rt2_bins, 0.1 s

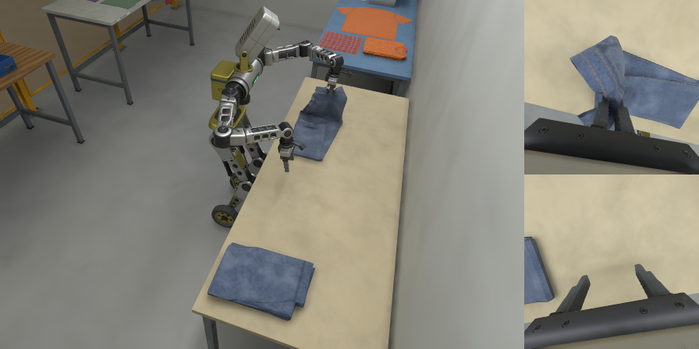R 419 -368 957, 19 0 -98, -2 -100 0, 80. L 511 216 1043, 1 8 -100, -1 -100 -8, 11. Base. Camera 630 -1663 2205, -18 67 -72, 95 30 4

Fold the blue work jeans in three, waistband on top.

0 128 128 128 128 128 128 69 128 128 128 128 128 128 241 128 128 128
